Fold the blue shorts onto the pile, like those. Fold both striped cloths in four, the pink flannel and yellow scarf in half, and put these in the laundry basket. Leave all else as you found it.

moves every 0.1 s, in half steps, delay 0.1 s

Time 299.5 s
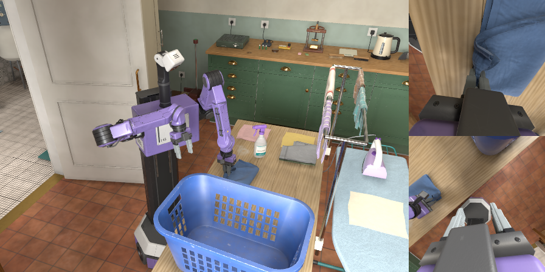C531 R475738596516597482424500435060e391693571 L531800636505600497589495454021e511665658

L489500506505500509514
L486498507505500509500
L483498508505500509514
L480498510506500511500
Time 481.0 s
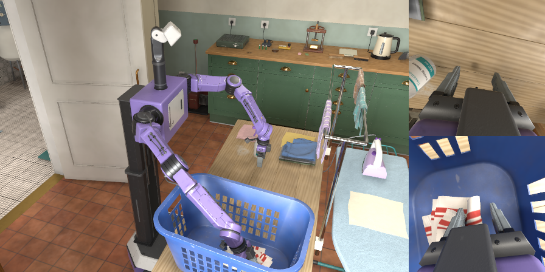C531 R548800474545587479458500409060e469709531 L580790650500600500467500406076e541697714

R490500480
R491500481
hold
R498500495
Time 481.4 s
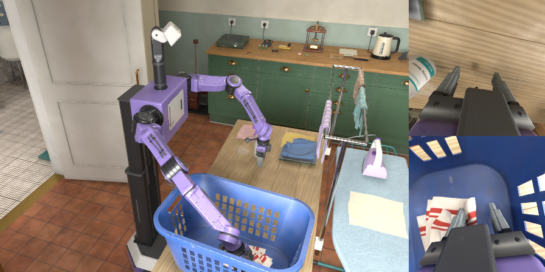C531 R547800470545587479458500409056e469712532 L580790650501600500467500406076e541697714

hold
hold
R506494511499500497503
R513486524499502497504
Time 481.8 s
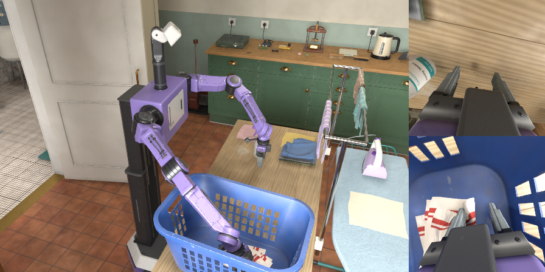C531 R547800470545587479458500409056e469712532 L580790650500600500467500406076e541697714

R522478539499504497500
R528472550499504497500
R533466557499504497500e509436495
R535462558499506497497
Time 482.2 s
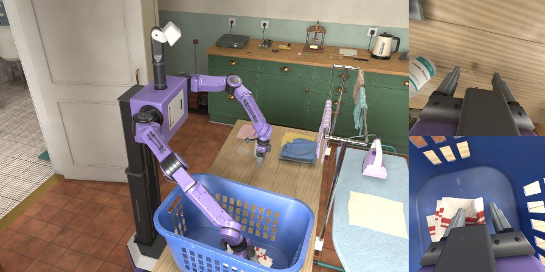C531 R551796477546586477456500410060e469700530 L580790650500600500467500406076e541697714

R534466551
R531476538499504497500
R523486526
R518494517
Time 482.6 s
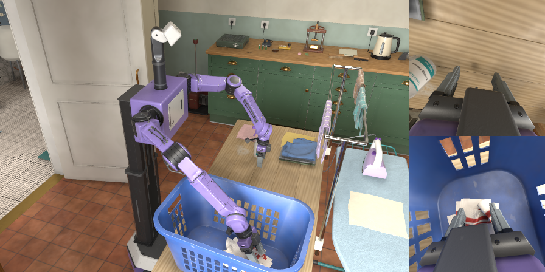C531 R557791486547585475454500411057e474692532 L580790650500600500467500406076e541697714

R511498509
hold
hold
hold
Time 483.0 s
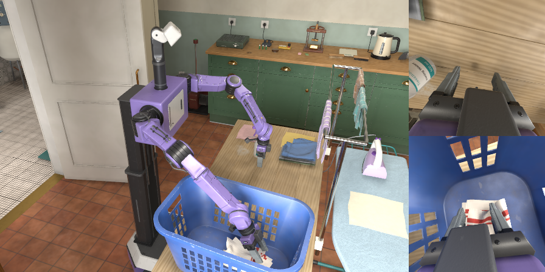C531 R559790487547585475453500411057e475692533 L580790650500600500467500406076e541697714

hold
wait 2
R512510499499502497500
R524520500498506495497
R534530498495510491500
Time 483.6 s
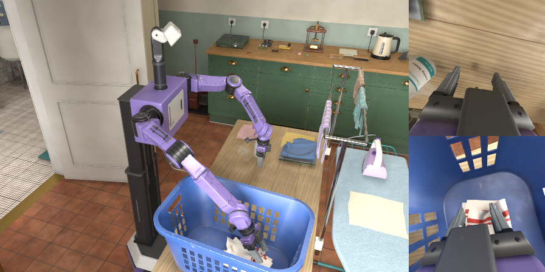C531 R560791487548584475453500412055e476695534 L580790650501600500467500406076e541697714

R537534497492514490500
R529534500493512490500
R519532502493510490500
R509526500
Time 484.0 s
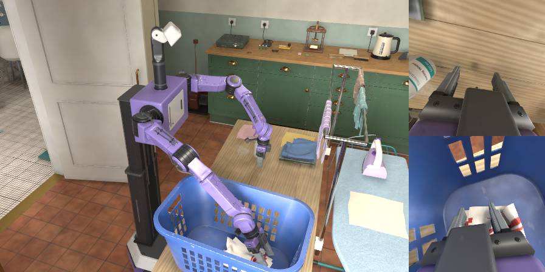C531 R566797487550581469447500415054e480702539 L580790650500600500467500406076e541697714

R503522499
R500516500
R500512500
hold
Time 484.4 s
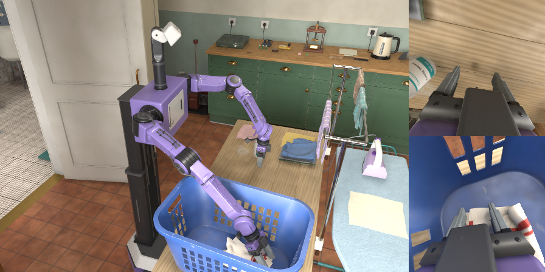C531 R567801487551579466445500417054e482707542 L580790650501600500467500406076e541697714

hold
hold
hold
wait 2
R499502502500500500495
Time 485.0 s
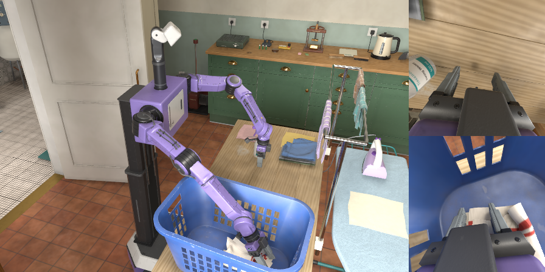C531 R567802487551579466445500417054e482708542 L580790650501600500467500406076e541697714

hold
R501502503502500501493
R502502505
R504502506500500500494
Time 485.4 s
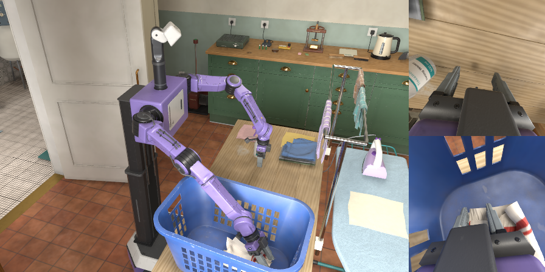C531 R567802487551579466445500417042e482708542 L580790650501600500467500406076e541697714

R505502509
R506502507500500500494
R506502507
R506502507503500499494
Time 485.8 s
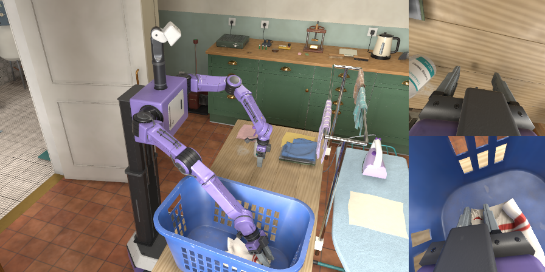C531 R567802488551579466445499417030e483708543 L580790650501600500467500406076e541697714

R505502509
R503502508500500500494
R505502509
R505502509500500500493
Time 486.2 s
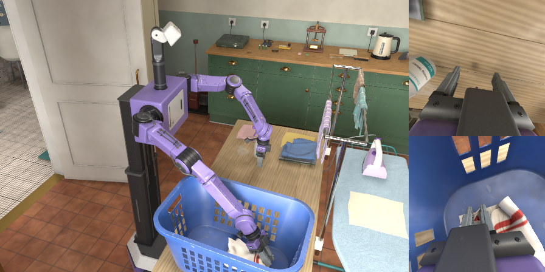C531 R568802489551579466445500417019e483708543 L580790650501600500467500406076e541697714

R506502507
R504502506
hold
hold
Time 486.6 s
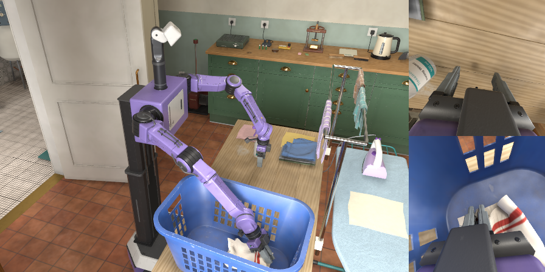C531 R569802491552579466445500417012e484707544 L580790650501600500467500406076e541697714

hold
R504500500500500500507
R505496498500500500513
R503490497
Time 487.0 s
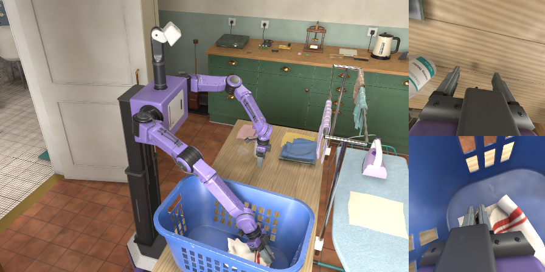C531 R569802491552579466445500417019e484707544 L580790650501600500467500406076e541697714

R500484496502500501505
R496474494503492503500
R492464494505484509505
R485448493506474511500
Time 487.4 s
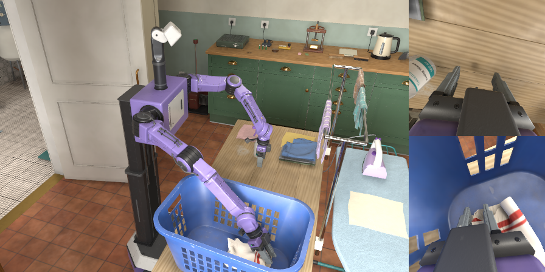C531 R569798490551580468447500415035e482704541 L580790650500600500467500406076e541697714

R479436493507468514500
R476432495503466517500
R474436499498464519503
R473442501493464521500
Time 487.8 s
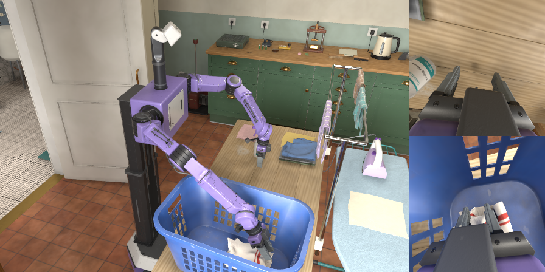C531 R566787489548585480465498406038e475695533 L580790650500600500467500406076e541697714

R472446503491464520500
R471450502489466519500
R468454503489468519500e474462484
R470458504491470520500e475472486
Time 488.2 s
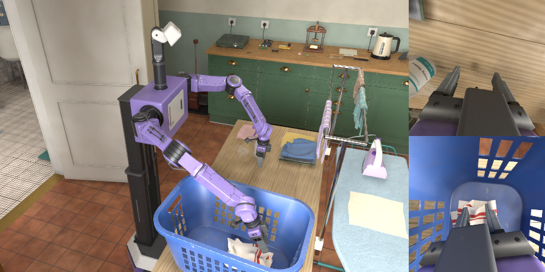C531 R560777489541590485488489401038e471687530 L580790650500600500467500406076e541697714

R470462504492472518500e479474488
R472466504492472516500
R473472505492474516503
R475476506493476515500
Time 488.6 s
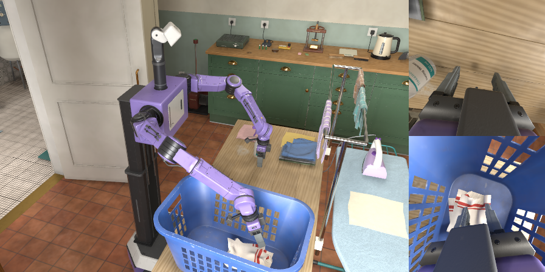C531 R555771490535593486506483402038e467683528 L580790650500600500467500406076e541697714

R477480507492480512500
R482488505496486509500
hold
hold
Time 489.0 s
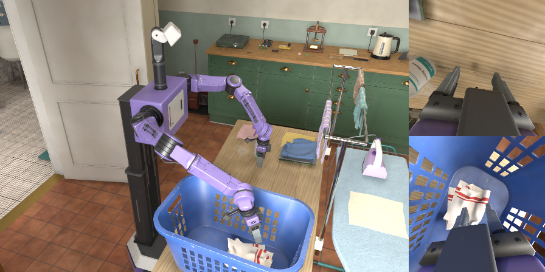C531 R551767491529595486521480404041e465679528 L580790650500600500467500406076e541697714

R500500500
hold
hold
hold
R500464500492490498500 L501478498504510495497
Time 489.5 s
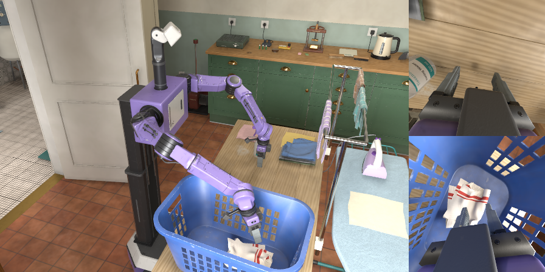C531 R551767491528595487521480404041e465679528 L580790650500600500467500406076e541697714

R502428501485482500497 L501454494509520491500
R501402503481476498500 L502436490513528486497
R498400504480474500500 L501434489513530486496
R500402504478472499500e462458496 L503434488513530486497e499464493
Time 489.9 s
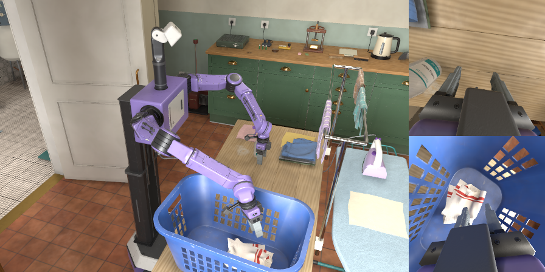C531 R551754491531593481532472410038e460670527 L581781649507600505455508411069e541690713

R500408504478472499500 L506434487513530486496e498464495
R502412505478472499500 L509434486514530484497e497466497
R502414505478472499500 L509432486514532484495
R503418508478470499500 L507428485514532484500
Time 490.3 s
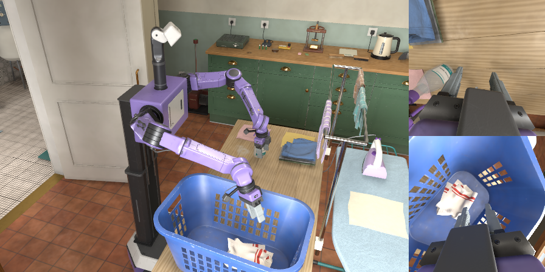C531 R551739492535590475545461420038e454665527 L581771647517598510441518421065e541685713

R502424510478470499497 L509428484514532484500
R506430511480474495500 L510426483514532480500
R507436514483480490500 L514424480511532476496e493464497
R511442518484484486500 L514422480510532474500e492468503
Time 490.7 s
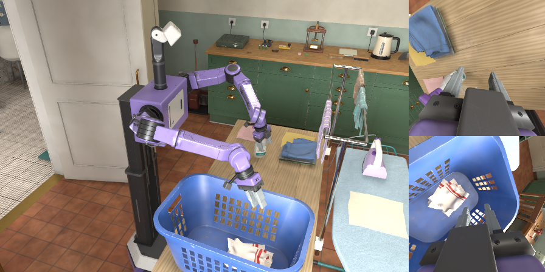C531 R552722494543585470559448438035e447660527 L583755644532594514428534439056e540675711

R516444527485484484500 L516422479510532474495e492470503
R522448534483484484500 L519420478510534474500e491468500
R524450540484484482500 L522420475510534474497e491470500
R528454544486484483500 L526420472510534474500e491474500
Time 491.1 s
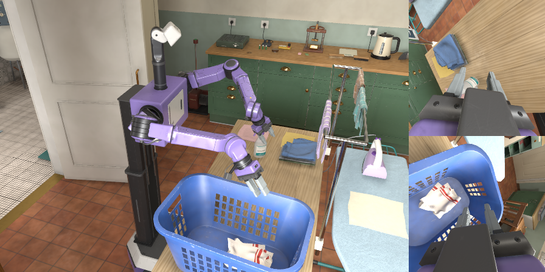C531 R555712499554577466559437450035e442657527 L587740639550586511424550458048e538670712

R531456547485484484497 L527418471510534474497e493478501
R534458551483484484497 L527420471510534474500e493478501
R537458554483484484500 L529418471511534472497e492478503
R538456557485484484500 L529418470511532472500e494484504
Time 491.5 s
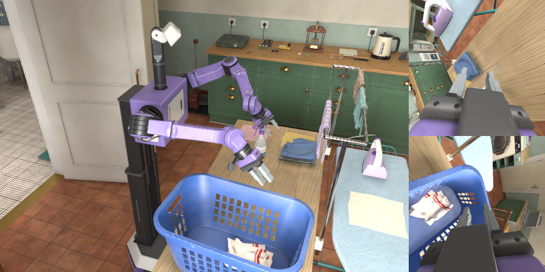C531 R560705507564568465557427461032e442655528 L591727634564577504426563476045e537666712

R539456558485484484500 L530418468510532474500
R539454558486486483500e513488510 L530420468508532473500
R539454558487488481500 L529420465506530472496
R541452559488490479500 L529420465501528470500
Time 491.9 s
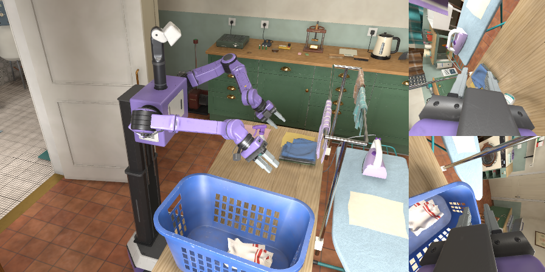C531 R568695519575556466551417476032e444652531 L597710628577563492437577498038e536663713

R544450562489494477500 L530420463496526470500e497496507
R549450566489496475500 L532422464495524469500e498500508
R551452570491496476500 L533424462494522471496e501502503
R553452571491494476500 L535424461494522471500
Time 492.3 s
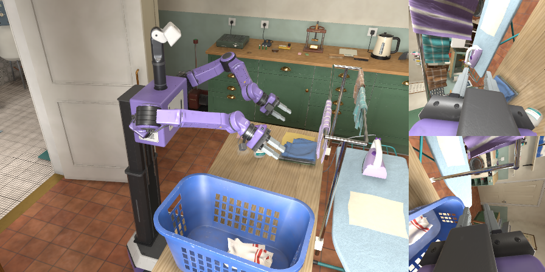C531 R577686530584542465539409484032e450649535 L603695621586547478453588506034e535662714

R556454570491496476500 L534426459494522471500
R558454571490496478500 L533426458494522471500
R559454573492496479500 L532428460496522472496
R557454577492496479500e555502534 L534428460496522472500e503506488
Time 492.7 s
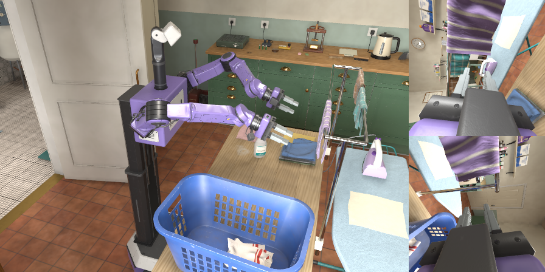C531 R586679542589529465527404489032e457647539 L609683614589532466469595508034e535661713

R554456573492496479500 L533434462495520473500
R537470548 L523456473495514482500
R517486521
R501496503
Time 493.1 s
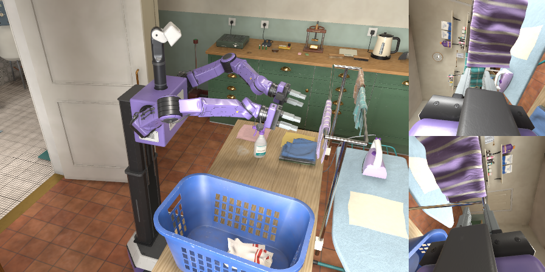C531 R596671555593517467516401494032e467647546 L615671607588517455485599508030e535662710

hold
hold
R513496500 L512496497
R529494498 L526494492
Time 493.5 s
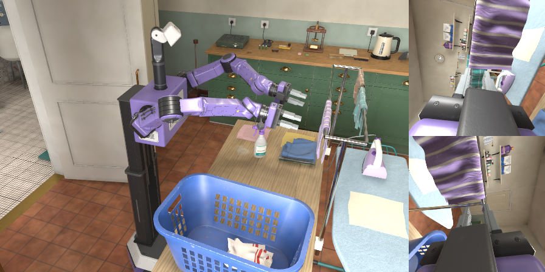C531 R596670555593516467515401494032e468647546 L615670607587516454486599507030e535662710

R543494498 L537492486
R548496496 L541494483500502500500
R553496494 L544494481
R557494491 L547494480
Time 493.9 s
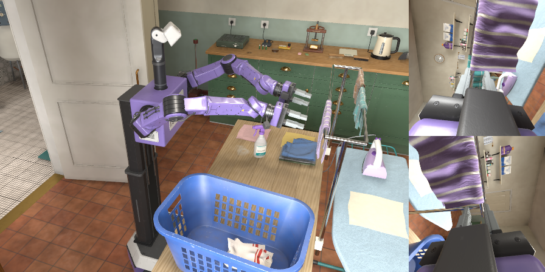C531 R604669555593516467515401494032e474649551 L622669604587516453486599507030e536663704

R561494486 L552496478
R563498483 L553498476500502500500
R562504480 L551502475
R558506478 L546504477
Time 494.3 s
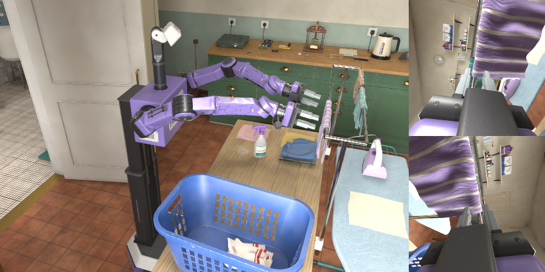C531 R614669552593516467515401494032e481652556 L630668600587516453486599508030e535664696

R553508480 L540506479
R548508482 L533506480
R540508485 L528506482
R534508487 L525506485
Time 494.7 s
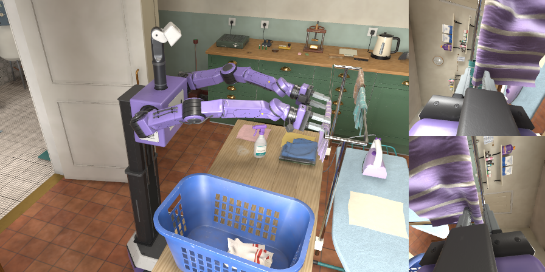C531 R626670548593516467515401494032e492662565 L639670596586516452486599508030e534670681

R521506492 L515504491
R511502496
hold
hold
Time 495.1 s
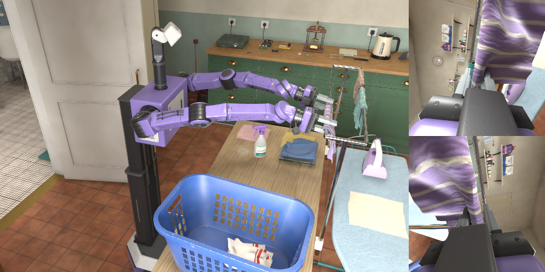C531 R630672547593516467515401494032e495667568 L642671594587516452486599508030e532673677

hold
hold
hold
hold
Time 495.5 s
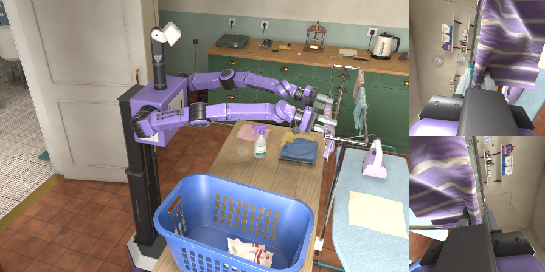C531 R630671547593516467515401494032e495667568 L641670594587516452486599508030e532673677

hold
hold
hold
hold
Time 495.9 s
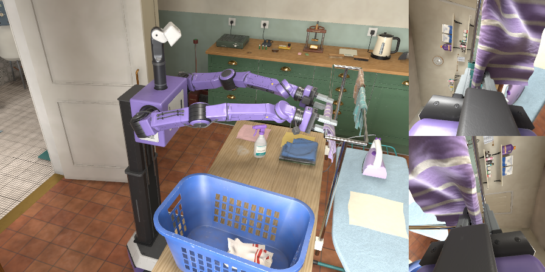C531 R630671547593516467515401494032e495667568 L641670594587516452486599508030e532673677

hold
hold
hold
hold
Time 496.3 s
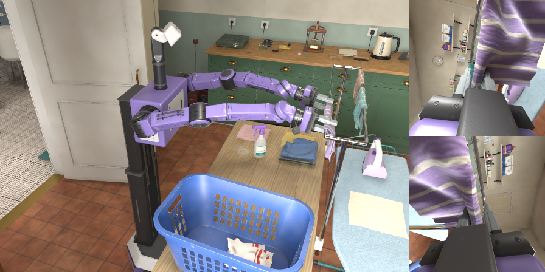C531 R630671547593516467515401494032e495667568 L641670594587516452486599508030e532673677

hold
hold
hold
hold
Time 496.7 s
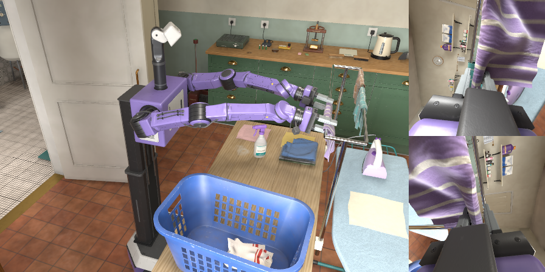C531 R630671547593516467515401494032e495667568 L641670594587516452486599508030e532673677

hold
hold
hold
hold
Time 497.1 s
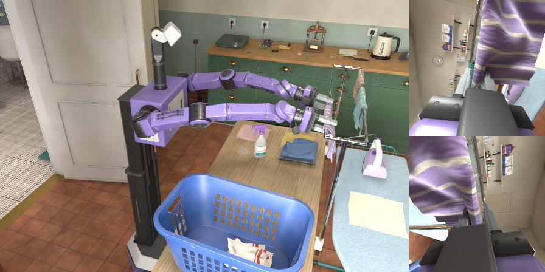C531 R630671547593516467515401494032e495667568 L641670594587516452486599508030e532673677

hold
hold
hold
hold
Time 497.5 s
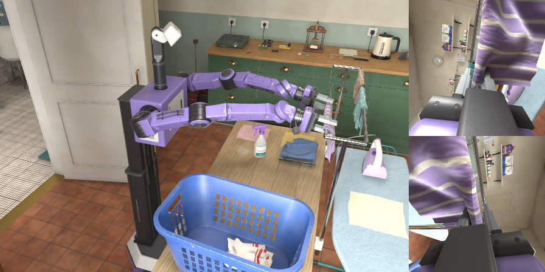C531 R630671547593516467515401494032e495667568 L641670594587516452486599508030e532673677

hold
R497500501 L497498501497502492500
R495500502 L494498504493504486500e515496540
R495498502 L490502507490508482500
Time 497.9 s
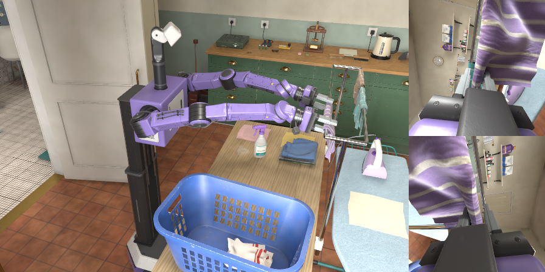C531 R630671547593516467515401494032e495667568 L641670594587514452488599507030e533672677

R496498505 L490504507488508483500
R496498505 L494506504492506488500
R495498502 L497506501
R494500499
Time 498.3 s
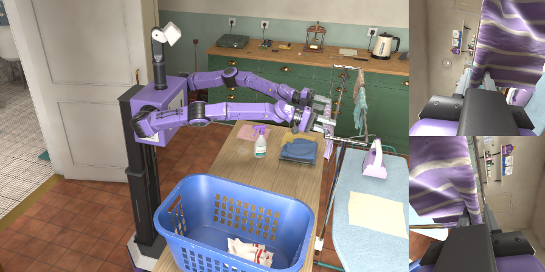C531 R629671548593516467515401495032e493664567 L640671595585502448498600501030e536674686

R494498499
R493498501 L501500498
R494498504 L505500498
R495498502e494498489 L511502496
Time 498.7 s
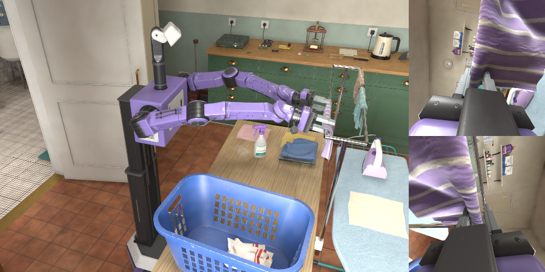C531 R627671548593516467515401494032e492663566 L640672595585502448499600501030e536674685

R495500502 L512500492
R496500500 L511502490
R496500500 L510500492
R495500502 L510502493
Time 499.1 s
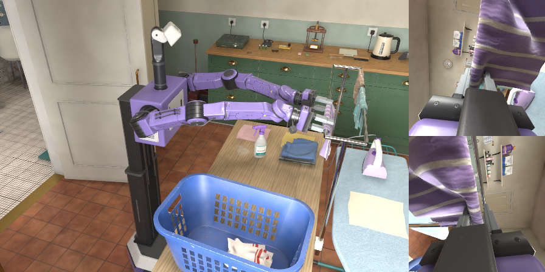C531 R627671548593516467515401494032e491662564 L642672594585502448499600502030e535676680

R494498504 L509500495
R495498502 L509500495
R497498503 L509500495
R497500501
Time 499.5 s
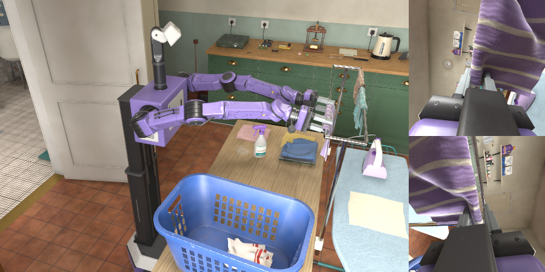C531 R625671549593516467515401495032e490661563 L644672593585502448499600501030e532677675

R497500501
hold
R497500501
hold
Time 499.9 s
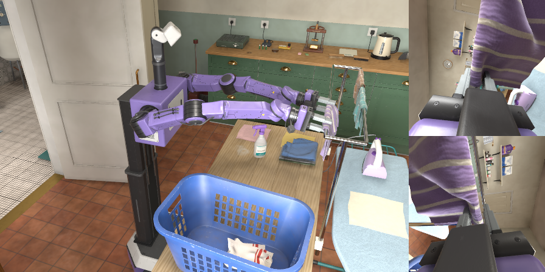C531 R625670549593516467515401494032e490660563 L644672592585502448499600502030e532678674

hold
hold
hold
hold
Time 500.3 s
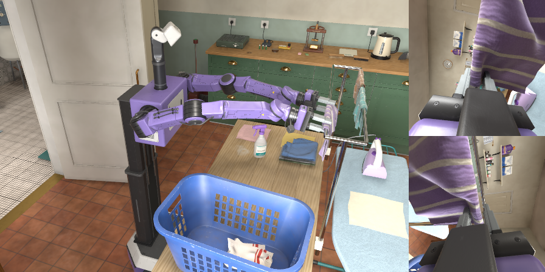C531 R625671549593516467515401494032e490660563 L644672592585502448499600501030e532678674

hold
hold
hold
hold
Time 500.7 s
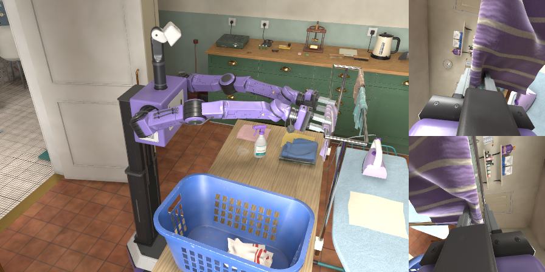C531 R625670549593516467515401494032e490660563 L644672592585502448499600501030e532678674

hold
hold
hold
hold
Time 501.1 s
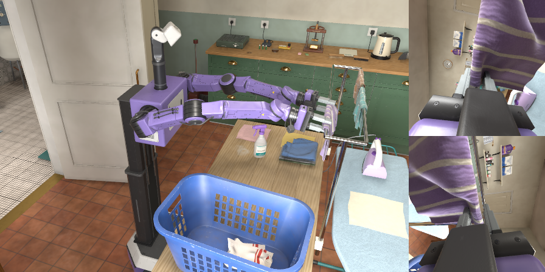C531 R625670549593516467515401494032e490660563 L644672592585502448499600501030e532678674

hold
hold
hold
hold
